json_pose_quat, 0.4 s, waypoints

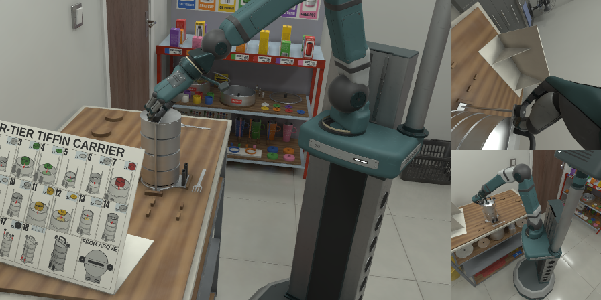R 503 -332 1148, 0 -53 -85, 100 -2 1, 13, tips 15 25 124, 15 64 126, 6 43 74. Base. Camera 1325 459 1620, -74 -51 -45, -59 80 6
{"arm": {"position": [0.503, -0.332, 1.148], "rotation": [0.196, 0.687, 0.674, -0.191], "gripper": 0.013, "thumb": [0.015, 0.025, 0.124], "index": [0.015, 0.064, 0.126], "middle": [0.006, 0.043, 0.074]}, "base": [0.000, 0.000, 0.000]}

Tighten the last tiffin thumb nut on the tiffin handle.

{"arm": {"position": [0.503, -0.336, 1.148], "rotation": [0.016, 0.887, 0.461, -0.016], "gripper": 0.000, "thumb": [0.017, 0.044, 0.119], "index": [0.018, 0.045, 0.119], "middle": [0.006, 0.044, 0.069]}, "base": [0.000, 0.000, 0.001]}
